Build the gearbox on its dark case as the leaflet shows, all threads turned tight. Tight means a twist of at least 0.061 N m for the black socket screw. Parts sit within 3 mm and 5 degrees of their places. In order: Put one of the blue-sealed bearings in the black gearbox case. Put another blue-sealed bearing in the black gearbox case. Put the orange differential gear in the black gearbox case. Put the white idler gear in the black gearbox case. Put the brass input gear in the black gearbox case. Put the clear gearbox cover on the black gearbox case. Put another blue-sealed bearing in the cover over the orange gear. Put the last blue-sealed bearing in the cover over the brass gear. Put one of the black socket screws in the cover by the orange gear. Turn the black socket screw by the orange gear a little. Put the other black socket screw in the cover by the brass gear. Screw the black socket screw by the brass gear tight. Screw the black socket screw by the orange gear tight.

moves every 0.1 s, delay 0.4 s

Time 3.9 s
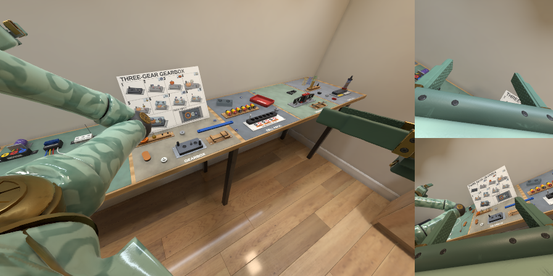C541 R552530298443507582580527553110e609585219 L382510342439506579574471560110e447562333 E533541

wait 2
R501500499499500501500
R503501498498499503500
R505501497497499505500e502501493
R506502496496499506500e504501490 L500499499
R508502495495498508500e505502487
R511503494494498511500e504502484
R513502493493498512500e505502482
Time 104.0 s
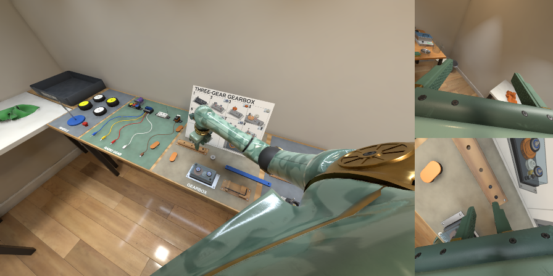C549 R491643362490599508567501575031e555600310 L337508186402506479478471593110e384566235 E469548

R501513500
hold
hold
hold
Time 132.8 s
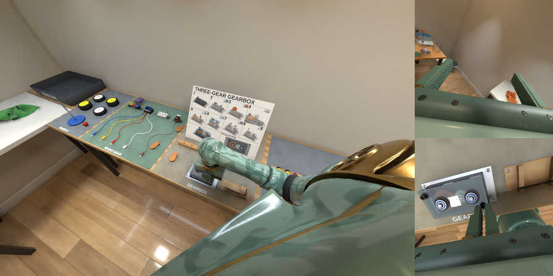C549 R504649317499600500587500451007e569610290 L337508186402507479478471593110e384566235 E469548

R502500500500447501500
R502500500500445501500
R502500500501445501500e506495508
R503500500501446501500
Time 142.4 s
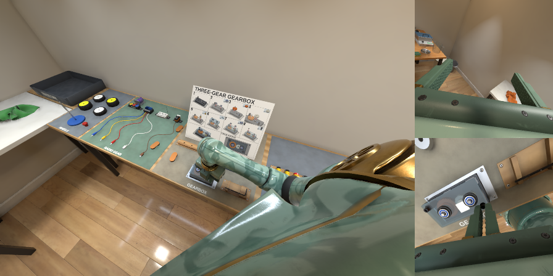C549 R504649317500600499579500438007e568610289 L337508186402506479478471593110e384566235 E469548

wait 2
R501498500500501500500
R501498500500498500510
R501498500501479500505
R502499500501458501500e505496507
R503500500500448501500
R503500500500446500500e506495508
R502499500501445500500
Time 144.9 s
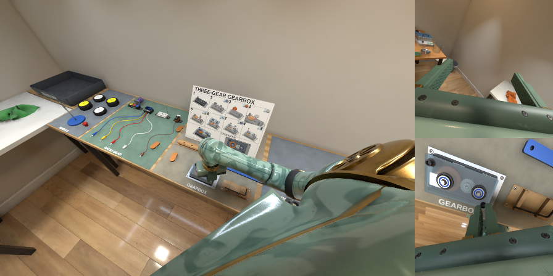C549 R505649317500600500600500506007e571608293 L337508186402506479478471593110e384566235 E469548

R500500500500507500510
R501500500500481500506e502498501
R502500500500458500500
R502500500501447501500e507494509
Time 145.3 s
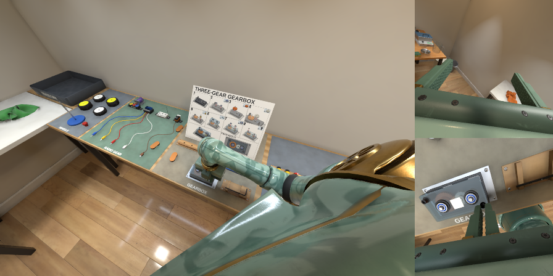C549 R504648317500600499584500445007e569610290 L337508186402507479478471593110e384566235 E469548

R503500500501445501500
R503499500500445501500e506495508
R503499500500446501500
R502500500500446501500e505495507
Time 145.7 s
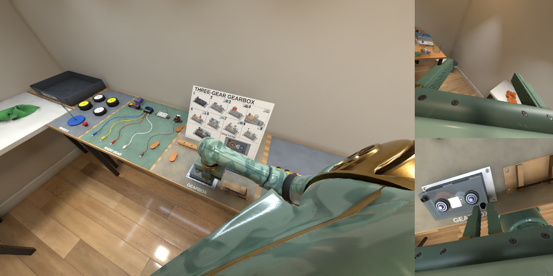C549 R504649317500600499593500464013e569609291 L337508186402506479478471593110e384566235 E469548

R502500500500449500500
R502500500500467500500
R501499500500489501487
R499499499500514501500e499503495
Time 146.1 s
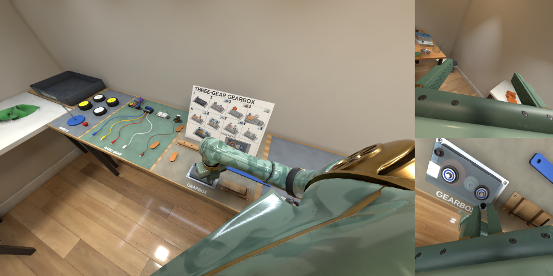C549 R505648317500600499590500543013e573607295 L337508186402506479478471593110e384566235 E469548

R499499499500533500500
R499500499500542499500e495505493
R498500499500544499500
R498500499500544499500e494505492
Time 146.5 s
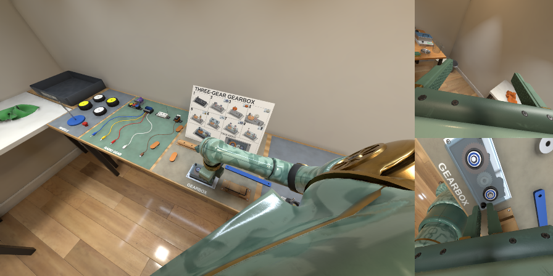C549 R506649317500600499560501580007e574605297 L337508186402506479478471593110e384566235 E469548

R498500500500544500500
R498500500500544500500
R498500500500544500500e494506492
R499500501499543500500
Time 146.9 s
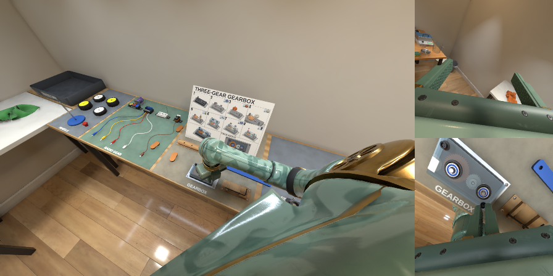C549 R505649317500600500593500536006e573607294 L337508186402507479478471593110e384566235 E469548

R499500501499540500500e493505492
R500500501500527499500
R500500500501508499510
R502500500501481500506
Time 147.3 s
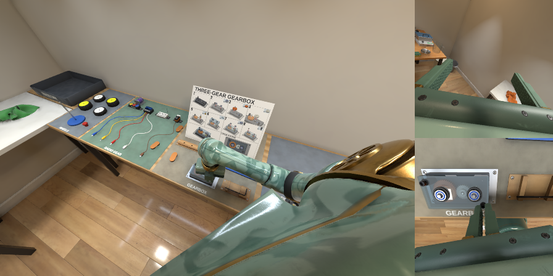C549 R504649317500600500596500473006e570609291 L337508186402506479478471593110e384566235 E469548

R502500500500458501500e506495508
R502499500500447501500
R502499500500445500500e506494509
R503500500500445500500
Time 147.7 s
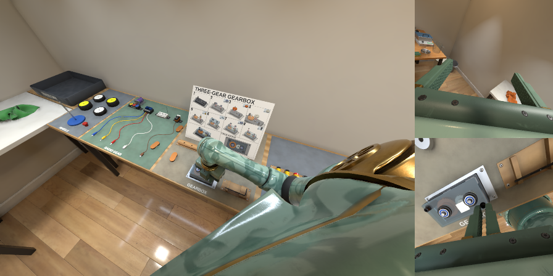C549 R504649317500600500579500439017e568610289 L337508186402507479478471593110e384566235 E469548

R502500500500445501500e506495508
R502499500500445501500
R502499500500449501500e505495506
R502500500500467501500
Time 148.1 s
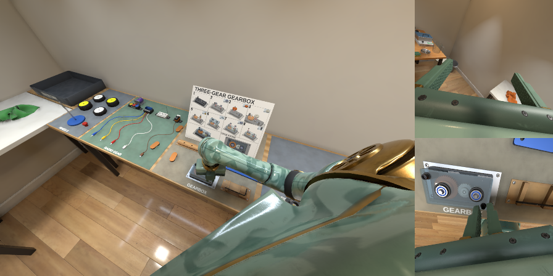C549 R505649317500600500600500504012e571608293 L337508186402506479478471593110e384566235 E469548

R501500500500489500488
R500500499500515500500
R499500499500534500500
R498500499500543500500e496506493
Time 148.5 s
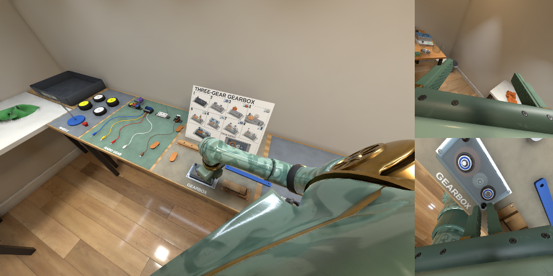C549 R505649317500600499568500573012e573606296 L337508186402506479478471593110e384566235 E469548

R498500499500544499500
R498500499500544499500e494506492
R498500500500544500500
R498500500500544500500e495505491
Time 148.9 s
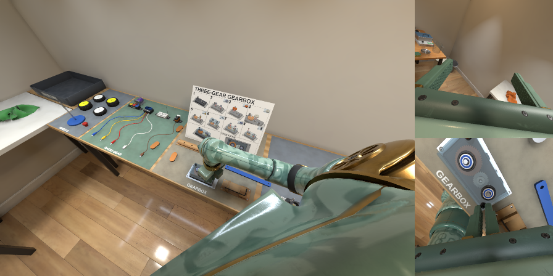C549 R506649317500600499577500564007e574606296 L337508186402506479478471593110e384566235 E469548

R498500500500543500500
R499500501500543500500e494506492
R499500501500541499500
R500500501500526499500
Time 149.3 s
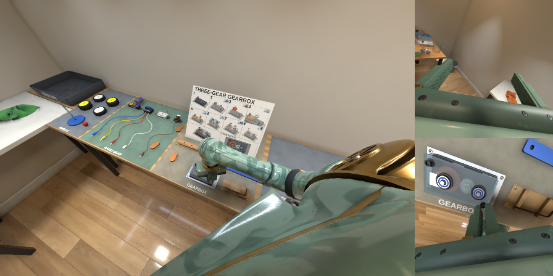C549 R505649317500600500600500505007e571608293 L337508186402506479478471593110e384566235 E469548

R500500500500509500500
hold
R501500500
R501500500500500500500
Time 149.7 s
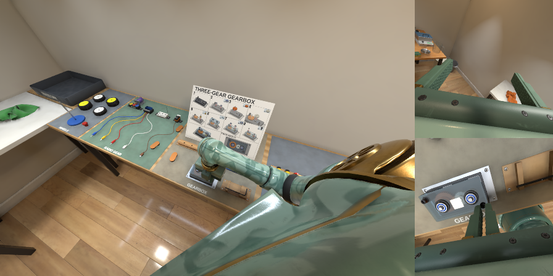C549 R504648317500600500584500445007e569610290 L337508186402507479478471593110e384566235 E469548

R501500500500501500500
R501500500500498500510
R502500500500479500505e502498502
R503500500500458500500
R502500500500448501500e506494509
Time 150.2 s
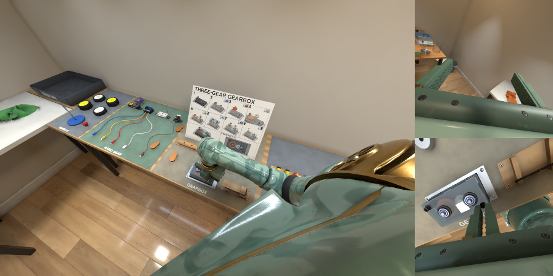C549 R504649317500600500579500439007e569610290 L337508186402507479478471593110e384566235 E469548

R502500500500446501500
R502499500501445501500e506494508
R503499500501445501500
R503500500500445501500e505495507
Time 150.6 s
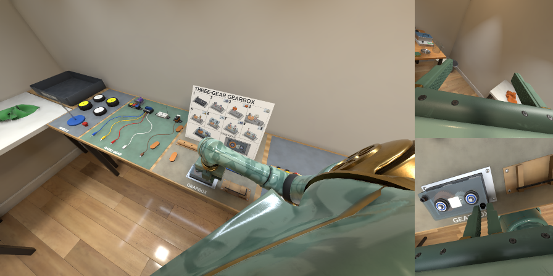C549 R504649317500600500594500465012e570609291 L337508186402506479478471593110e384566235 E469548

R502500500500449500500
R501500500500467500500
R501499500500490500488
R500499500500515500500e499502496
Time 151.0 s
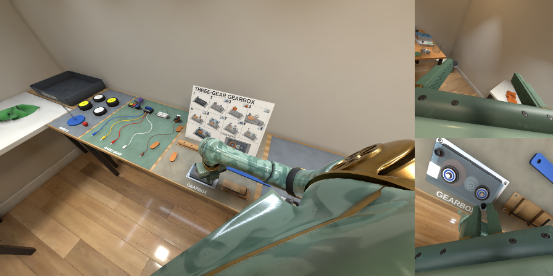C549 R505649317500600500590500543012e573607295 L337508186402506479478471593110e384566235 E469548

R499499499500534500500
R498499499500542500500e496505493
R498499499500544500500
R498499499500544500500e495505493
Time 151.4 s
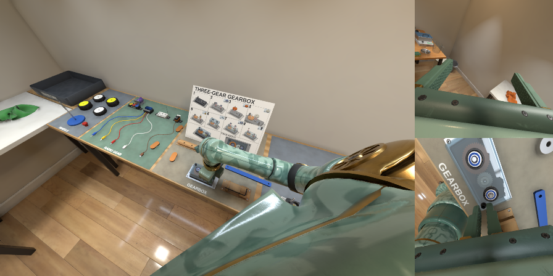C549 R506649317500600500560500580007e574605297 L337508186402506479478471593110e384566235 E469548

R498499500500544500500
R498499500500543499500e494505493
R499499500500544499500
R499499501500543500500e494505492
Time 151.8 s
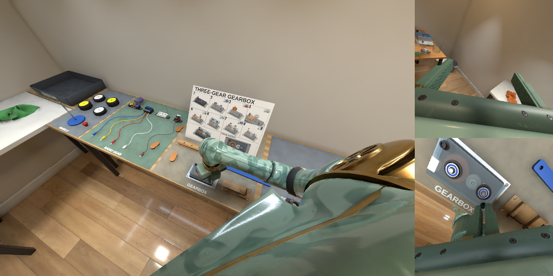C549 R505649317500600499593500537007e573607294 L337508186402506479478471593110e384566235 E469548

R499499501500540500500
R500499501500527500500
R500499500500508500510
R502499500500481500506e501498503
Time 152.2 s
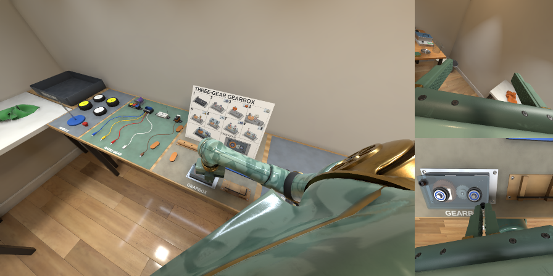C549 R504649317500600500596500473007e570609291 L337508186402506479478471593110e384566235 E469548

R502500500500457500500
R502500500500447500500e506494509
R502500500501445501500
R503500499501446501500e507495508
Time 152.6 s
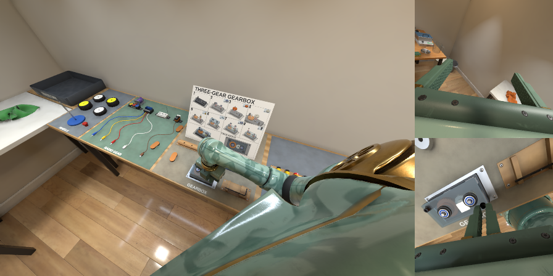C549 R504649317499600500579500439017e569610289 L337508186402507479478471593110e384566235 E469548

R503500500500446501500
R502499500500445500500e505494508
R502499500500449500500
R502500500500467501500
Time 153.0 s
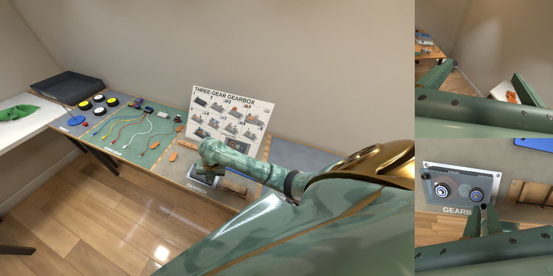C549 R505649317500600500600500504013e571608293 L337508186402506479478471593110e384566235 E469548

R501500500500489501487
R500499499500515500500e498503496
R499499499500534500500
R498499499500542500500
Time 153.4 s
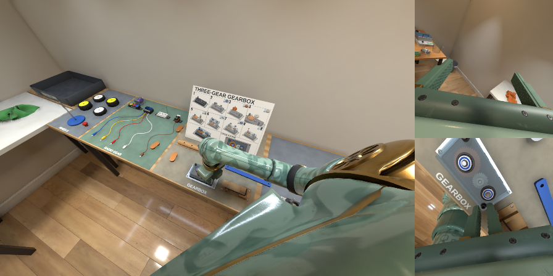C549 R505649317500600500568500573013e574605296 L337508186402506479478471593110e384566235 E469548

R498499499500544499500e495506493
R498499499500544499500
R498499500500543500500e494506492
R498499500500543500500
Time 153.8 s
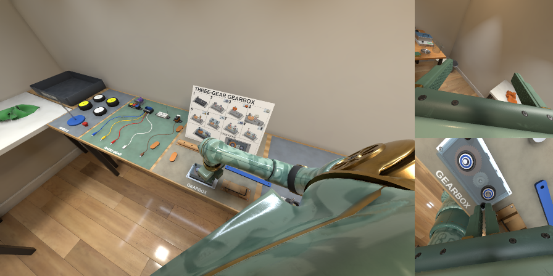C549 R506649317500600499577500564007e574606296 L337508186402506479478471593110e384566235 E469548

R498499501500543500500
R499499501500544499500e494505492
R499499501500541499500
R500499501500527500500
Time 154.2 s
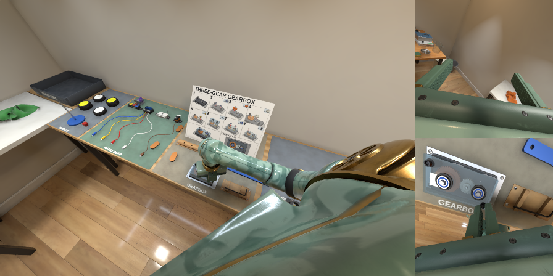C549 R505649317500600499600500505007e572608293 L337508186402506479478471593110e384566235 E469548

R501499500500508500510
R502499500500480500505
R502499500500457500500e505496507
R502500500500447501500
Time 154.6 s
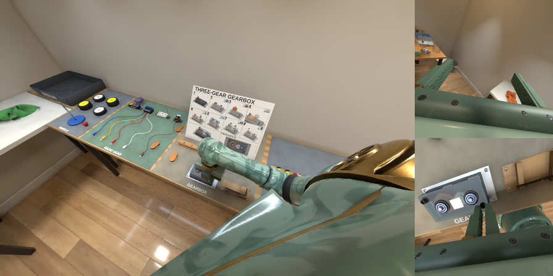C549 R504649317500600499584500446007e569610290 L337508186402507479478471593110e384566235 E469548

R502500500500445501500
R503500500501446501500e506494508
R503500500501445501500
R502500499500446501500e505495507
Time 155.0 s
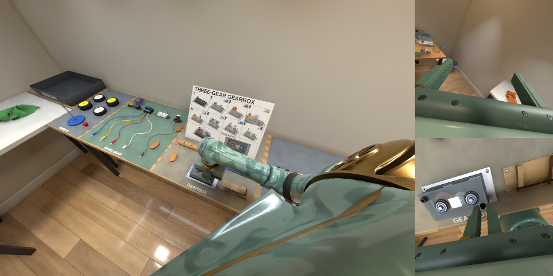C549 R504649317500600499593500464012e570609291 L337508186402506479478471593110e384566235 E469548

R502499500500449500500
R502500500500467500500
R501500500500489500488
R500499499500514500500e499503495
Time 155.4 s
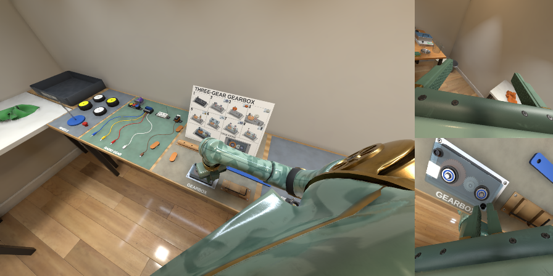C549 R505649317500600500590500543012e573606295 L337508186402506479478471593110e384566235 E469548

R499499499500534500500
R498499499500543500500
R498499499500544500500e495505493
R498499500500543500500
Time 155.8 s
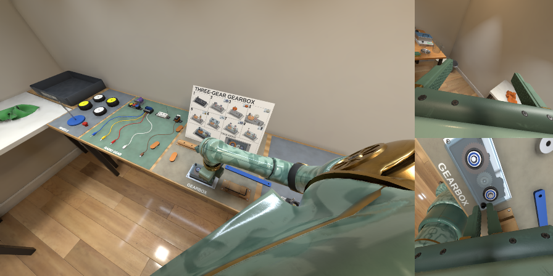C549 R506649317500600499560500580011e574605297 L337508186402506479478471593110e384566235 E469548

R498499500500543499500e494506492
R498499500500544499500
R498499501500544500500
R499499501500544500500e494505492
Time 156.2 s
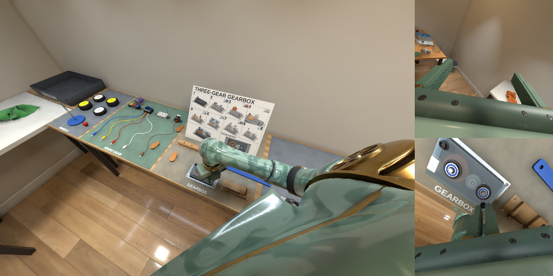C549 R505649317500600499593500536007e573607295 L337508186402506479478471593110e384566235 E469548

R499499501500540499500
R500499501500526499500
hold
hold
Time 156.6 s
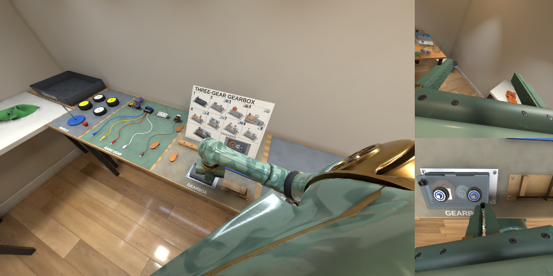C549 R504649317500600499596500473007e571609292 L337508186402507479478471593110e384566235 E469548

hold
R501499500500501500500
R501499500501498500510
R502499500501478500506e502498503
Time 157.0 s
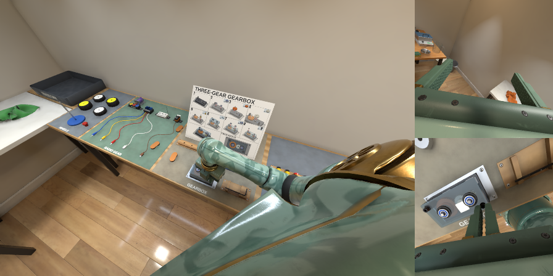C549 R504649317500600499579500438007e569610290 L337508186402507479478471593110e384566235 E469548

R502499500500457500500
R502500500500447500500e506494509
R502500500500445501500
R502500500500445501500e507495508
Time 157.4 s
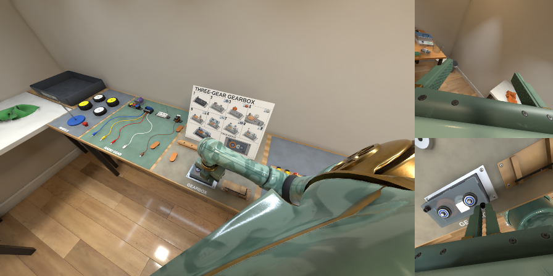C549 R504649317500600500581500441017e569610290 L337508186402506479478471593110e384566235 E469548

R503499500500446501500
R503500500501446501500e506495507
R502500500501449501500
R501500500500467500500
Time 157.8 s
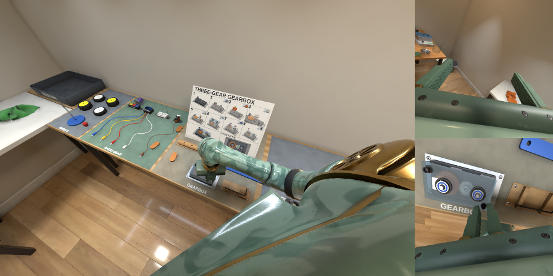C549 R505649317500600499599500514013e571608293 L337508186402506479478471593110e384566235 E469548

R501499500500489500487
R500499499500515500500e499502495
R499499498500534500500
R499499498499542500500e496505493
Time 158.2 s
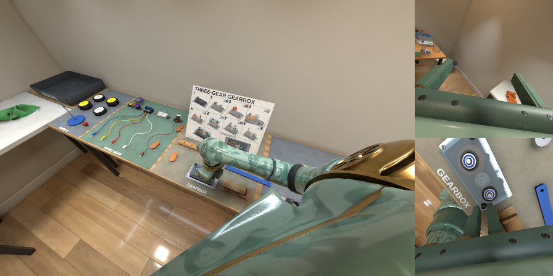C549 R506649317500600500563500578013e574605297 L337508186402506479478471593110e384566235 E469548

R498500498499544500500
R498500499500544500500e495506493
R498500499500544500500
R498500499499543500500e494505492
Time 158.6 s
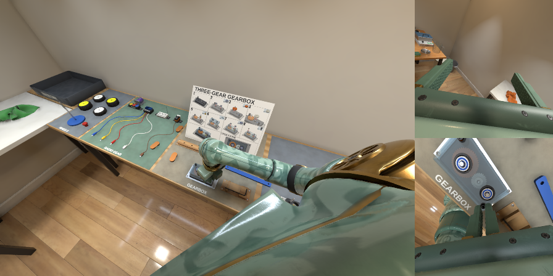C549 R505649317500600500582500558007e573606296 L337508186402506479478471593110e384566235 E469548

R498500500499543499500
R498500500500543499500e493505492
R498500500500540500500
R499500500500527500500
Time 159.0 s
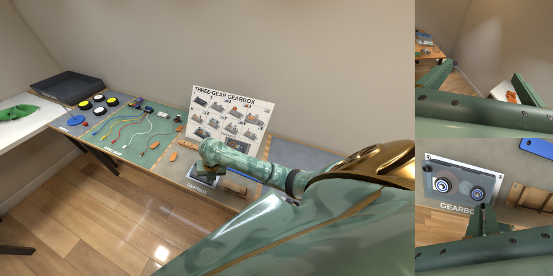C549 R505649317500600500600500497007e572608293 L337508186402506479478471593110e384566235 E469548

R500500500500508500510
R501500500500480500505e502499502
R502500500500458501500
R502499500500447501500e507494509
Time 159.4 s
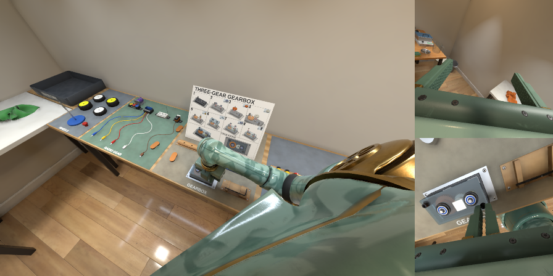C549 R504649317500600500581500441007e569610290 L337508186402506479478471593110e384566235 E469548

R503499500500446501500
R503500500500445500500e506494508
R502500500501445500500
R502500500500445501500e505495508
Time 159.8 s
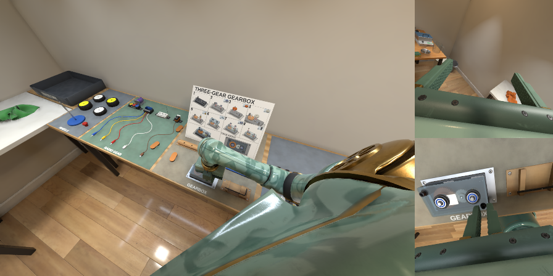C549 R504649317500600500596500474012e570609291 L337508186402507479478471593110e384566235 E469548

R502499500500450501500
R502499500500467501500
R501499501500489500488
R500500499500514500500e498502496
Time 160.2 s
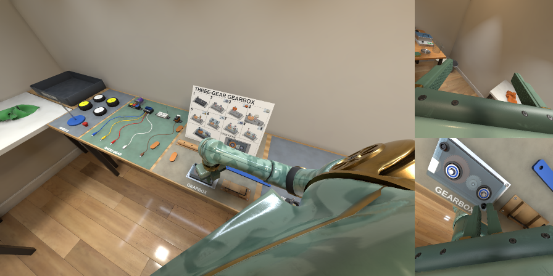C549 R505649317500600500586500551012e572607295 L337508186402506479478471593110e384566235 E469548

R499500498500533500500
R498500498500542500500e496505492
R498500499500544500500
R498500499499544500500e495506493
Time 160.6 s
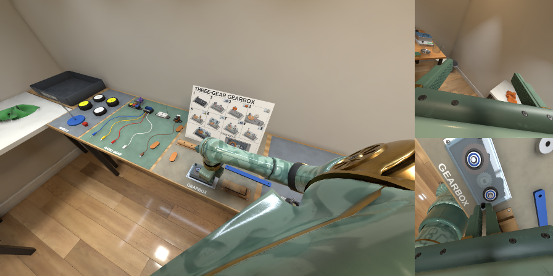C549 R506649317500600499562500578006e574605297 L337508186402506479478471593110e384566235 E469548

R498500499499544499500
R498500500500544499500e494505492
R498500500500544500500
R498500500500543500500e494506491
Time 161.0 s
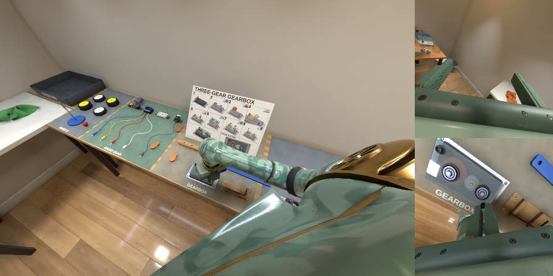C549 R505649317500600500596500529006e573607295 L337508186402506479478471593110e384566235 E469548

R499500501500540500500
R499500500500527500500
R500500500500508500510
R501500500500480500506e501498503
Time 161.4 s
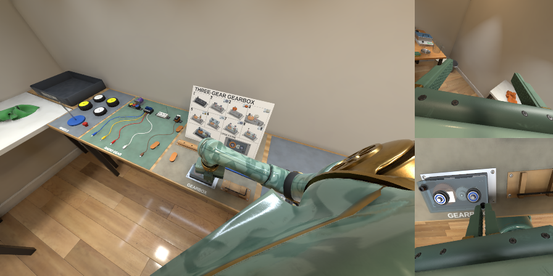C549 R504649317500600500594500465006e570609292 L337508186402506479478471593110e384566235 E469548

R502500500500458500500
R502499500500447501500e507494509
R503499500500445501500
R503500500500445501500e506494508
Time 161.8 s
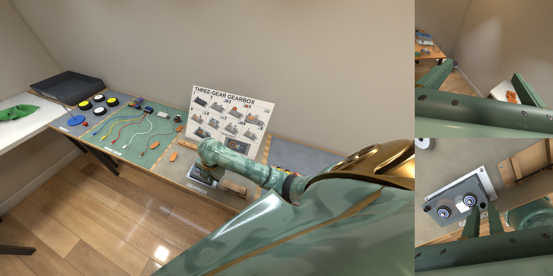C549 R504649317500600500581500442016e569610290 L337508186402506479478471593110e384566235 E469548

R502500500501445501500
R502500500501446501500e505495507
R502499500500449501500
R502499500500467500500
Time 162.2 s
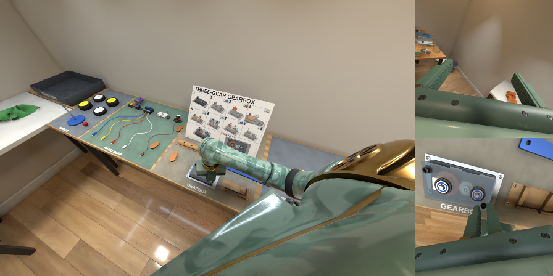C549 R505649317500600499599500514012e571608294 L337508186402506479478471593110e384566235 E469548

R501499501500489500488
R500500499500515500500e498503495
R499500498500534500500
R499500498500542500500
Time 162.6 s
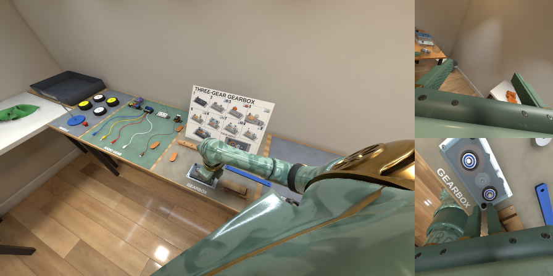C549 R506649317500600499563500578012e574605297 L337508186402506479478471593110e384566235 E469548

R498500498499544500500e495505493
R498500499499543500500
R498500499499543500500e494506492
R498500500500544499500
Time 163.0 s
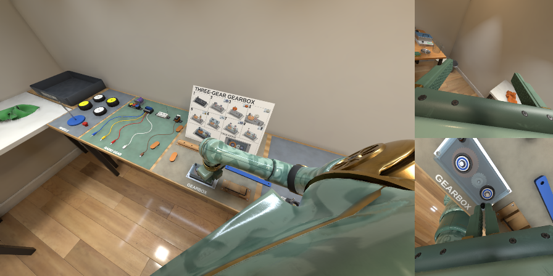C549 R505649317500600500582500557007e574606296 L337508186402506479478471593110e384566235 E469548

R498500500500543499500e494505492
R498499500500543500500
R498499500500540500500e494505492
R499499500500526500500
